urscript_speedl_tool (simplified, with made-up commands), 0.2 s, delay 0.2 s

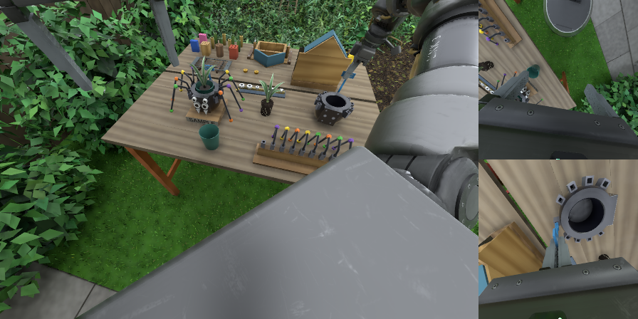R 460 381 671, -12 99 6, -44 0 -90, 3. L -153 118 231, 0 100 0, -86 0 -51, 110. Base. Camera 553, 0 84 54, 100 0 0

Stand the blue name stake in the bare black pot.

right: speedl(in_tool([0.002, 0.005, 0.032, 0.00, 0.00, 0.00]), a=5)
right: rq_move(255)
left: speedl(in_tool([0.000, 0.000, 0.000, 0.00, 0.00, 0.00]), a=5)
left: rq_move(0)
set_base([0.000, 0.000, 0.00])
